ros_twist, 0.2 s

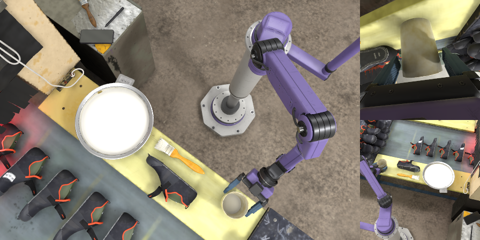R 520 244 78, 82 -16 -55, 20 98 0, 94. Camera 598 60 1108, -18 -14 -97, -60 80 -1

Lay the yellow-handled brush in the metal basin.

twist: {linear: {x: -0.132, y: 0.020, z: 0.126}, angular: {x: 0.08, y: 0.19, z: -0.14}}
gripper: {position: 0.094}
